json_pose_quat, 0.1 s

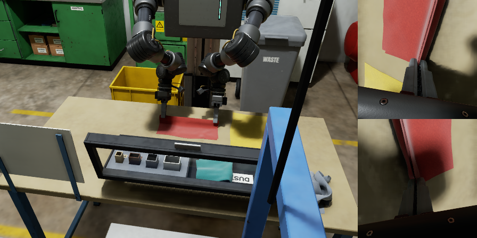R 357 -152 34, 46 0 -89, 89 -2 46, 2. L 365 97 34, 47 -1 -88, -88 1 -47, 3. Base. Camera 1513 84 884, -80 -11 -60, -14 99 0
{"right": {"position": [0.357, -0.152, 0.034], "rotation": [0.169, 0.693, 0.680, 0.170], "gripper": 0.002}, "left": {"position": [0.365, 0.097, 0.034], "rotation": [0.168, -0.681, 0.692, -0.171], "gripper": 0.003}, "base": [0.000, 0.000, 0.000]}

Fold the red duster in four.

{"right": {"position": [0.355, -0.152, 0.035], "rotation": [0.172, 0.692, 0.681, 0.167], "gripper": 0.017}, "left": {"position": [0.363, 0.098, 0.035], "gripper": 0.010}}
